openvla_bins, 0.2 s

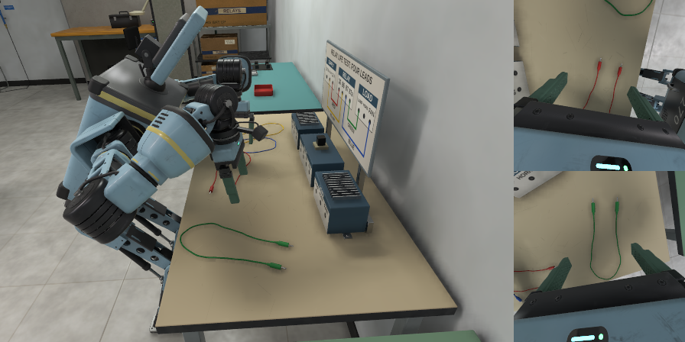R -44 30 741, 20 84 50, -13 53 -84, 110. L -79 -101 974, 0 94 35, -99 -3 10, 110. Base. Camera 1467, -3 -85 -53

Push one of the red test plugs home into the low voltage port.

128 128 128 128 128 128 255 125 134 125 130 125 127 255 128 128 128
